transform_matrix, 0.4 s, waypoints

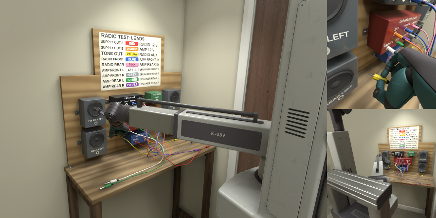R 744 322 1013, 37 22 -90, 55 -84 3, 0, tips 18 37 105, 19 56 102, 7 32 69, -8 29 64, -17 31 56. Base. Camera -273 644 1419, 83 -50 -24, -51 -86 2
matrix: 0.751 0.546 0.372 0.744 0.502 -0.838 0.215 0.322 0.429 0.025 -0.903 1.013; gripper: 0.000; thumb: 0.018 0.037 0.105; index: 0.019 0.056 0.102; middle: 0.007 0.032 0.069; ring: -0.008 0.029 0.064; little: -0.017 0.031 0.056
base: 0.000 0.000 0.000

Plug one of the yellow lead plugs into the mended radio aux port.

matrix: 0.837 0.352 0.420 0.756 0.364 -0.930 0.055 0.264 0.410 0.107 -0.906 1.080; thumb: 0.022 0.065 0.080; index: 0.025 0.033 0.080; middle: 0.007 0.032 0.070; ring: -0.008 0.028 0.064; little: -0.016 0.031 0.057
